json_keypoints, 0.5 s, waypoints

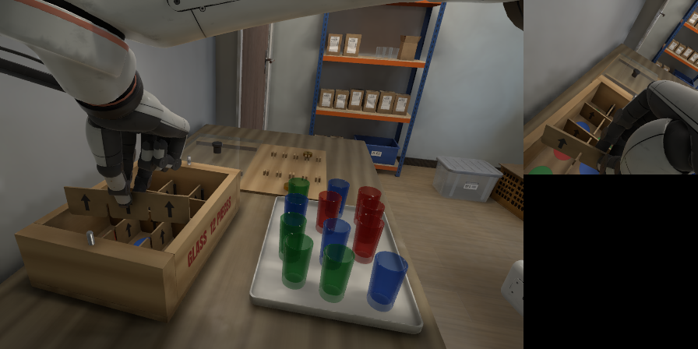R 810 -145 138, 15 -9 -98, -11 -99 8, 0, tips 21 57 176, 33 76 178, 8 77 178, -14 61 79, -31 59 72. Base. Camera 626 284 376, -5 -91 -42, -100 3 6
{"arm": {"points": [791.7, -133.4, 256.5, 810.7, -134.8, 137.6, 808.5, -154.6, 139.2], "thumb": [20.6, 57.2, 176.2], "index": [33.3, 76.1, 177.8], "middle": [8.4, 76.7, 177.6], "ring": [-14.0, 61.2, 79.4], "little": [-30.8, 59.1, 72.2]}, "base": [0.0, 0.0, 0.000]}

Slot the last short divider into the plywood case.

{"arm": {"points": [793.2, -131.5, 240.4, 811.7, -134.1, 121.4, 808.2, -153.8, 123.0], "thumb": [21.8, 71.1, 171.3], "index": [32.4, 69.9, 175.9], "middle": [8.0, 70.0, 174.6], "ring": [-14.2, 61.6, 79.0], "little": [-30.2, 59.1, 72.3]}, "base": [0.4, 0.2, 0.000]}
